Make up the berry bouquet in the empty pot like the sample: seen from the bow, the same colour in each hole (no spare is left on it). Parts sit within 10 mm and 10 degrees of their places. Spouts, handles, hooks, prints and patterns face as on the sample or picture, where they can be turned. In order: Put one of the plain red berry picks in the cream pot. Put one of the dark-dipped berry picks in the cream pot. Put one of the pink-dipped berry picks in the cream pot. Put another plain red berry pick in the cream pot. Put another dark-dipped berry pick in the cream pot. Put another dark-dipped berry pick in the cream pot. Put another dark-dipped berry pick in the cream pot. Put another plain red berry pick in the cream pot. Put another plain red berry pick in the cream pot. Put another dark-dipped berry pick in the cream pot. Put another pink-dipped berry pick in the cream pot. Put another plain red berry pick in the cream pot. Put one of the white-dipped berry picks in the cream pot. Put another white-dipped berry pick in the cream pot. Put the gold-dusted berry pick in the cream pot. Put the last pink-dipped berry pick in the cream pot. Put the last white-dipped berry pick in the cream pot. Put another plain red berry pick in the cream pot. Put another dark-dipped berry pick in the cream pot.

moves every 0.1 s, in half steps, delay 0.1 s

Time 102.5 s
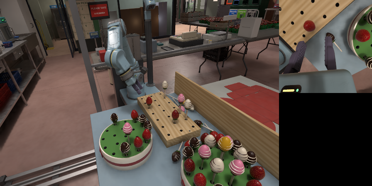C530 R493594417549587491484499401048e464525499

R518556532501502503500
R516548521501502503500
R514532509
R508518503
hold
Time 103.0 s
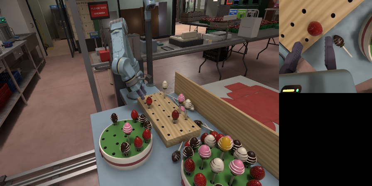C530 R497605423547588491483500402050e466524501

hold
hold
R512508496
R524518494503500499500
R525528494
R521534495503500499500
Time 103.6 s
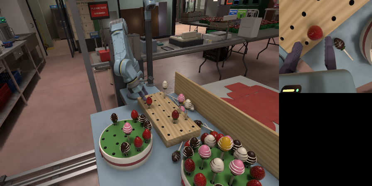C530 R500607422547588492483500401050e466525499

R515532499502500501500
R509526503
R507514509
R503508510
R502502507
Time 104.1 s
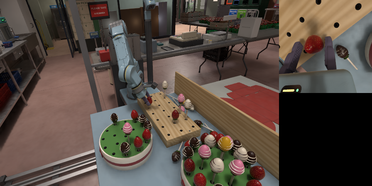C530 R504615422547588493483502402050e466527495

hold
R500500500
R500500500500500500482
hold
hold
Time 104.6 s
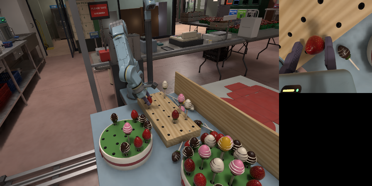C530 R504615423547588493483502402048e466527495

hold
hold
hold
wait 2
R500496500
R500490500
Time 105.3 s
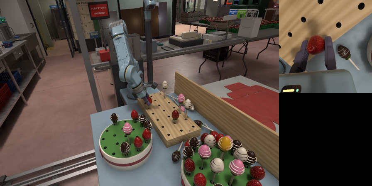C530 R504615423547588493483502402033e466527495

R500482500
R500474500e498496512
R500460500
R498448499
R495450496
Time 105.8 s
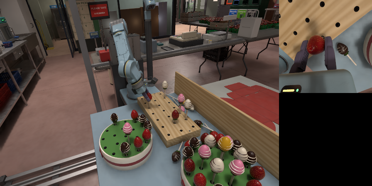C530 R504607423547588493483501402033e467525498

R486462486499498497500
R471470470
R452478450497496497500
R440484433
R430486423499500497500
